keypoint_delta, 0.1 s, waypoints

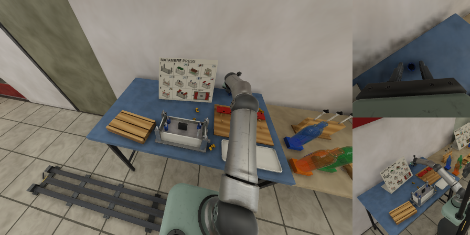R 446 593 783, 42 79 44, 72 0 -69, 43. Base. Head 12 50. Camera 1449, 0 76 65, 100 0 0

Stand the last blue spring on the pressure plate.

R500499500500500499500500499 B500500500
